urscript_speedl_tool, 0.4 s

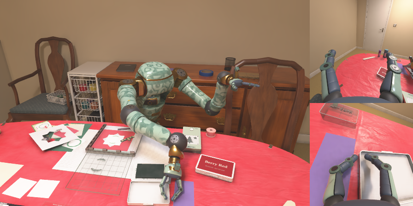R 39 530 475, -19 60 -77, -96 -28 2, 11, tips 0 -12 96, 0 10 97. L 361 307 813, 22 -11 -97, -97 0 -22, 83, tips 0 50 96, 0 -49 97. Camera 547, 0 42 91, 100 1 0

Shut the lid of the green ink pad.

speedl(in_tool([-0.011, -0.006, 0.009, -0.11, 0.00, -0.14]), a=5) # right
rq_move(243) # right
set_thumb([0.000, 0.009, 0.000]) # right
set_index([0.000, -0.012, 0.000]) # right
speedl(in_tool([0.000, 0.000, 0.000, 0.00, 0.00, 0.00]), a=5) # left
rq_move(0) # left
set_thumb([0.000, 0.000, 0.000]) # left
set_index([0.000, 0.000, 0.000]) # left
